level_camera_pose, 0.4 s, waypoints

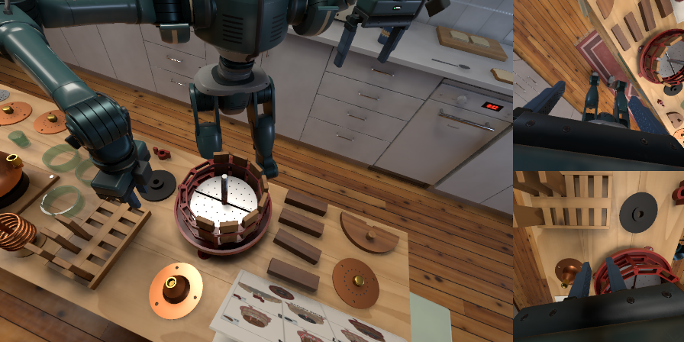R -203 467 263, -1 100 1, 14 -1 99, 27. L 262 247 516, 0 100 0, -94 0 -33, 110. Base. Camera 653, 9 80 60, 99 -11 0
R449617316499600501514499599027 L566562379500600500406500467110 B500500500

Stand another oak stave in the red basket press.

R422624288499600500534500594027
